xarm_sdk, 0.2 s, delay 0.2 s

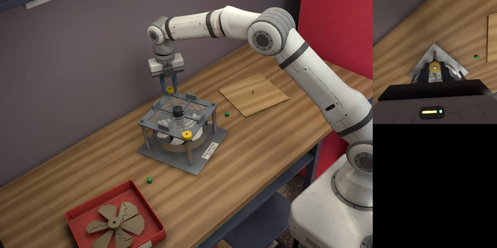R 708 163 150, 0 0 -100, -46 -89 0, 27. Camera -188 773 941, 60 -44 -66, -66 -75 -9
arm.set_servo_cartesian([707.7, 162.9, 150.0, -180.0, -0.2, -27.6])
arm.set_gripper_position(209)

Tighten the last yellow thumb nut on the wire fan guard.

arm.set_servo_cartesian([707.0, 164.7, 149.7, -180.0, -0.1, -79.8])
arm.set_gripper_position(148)
